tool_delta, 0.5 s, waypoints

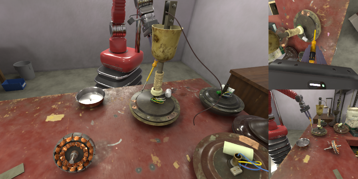R 123 255 657, 30 89 -33, -10 38 92, 23. Camera 479, 2 57 82, 100 -4 0

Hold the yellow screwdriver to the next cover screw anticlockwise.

R502504500500500500478
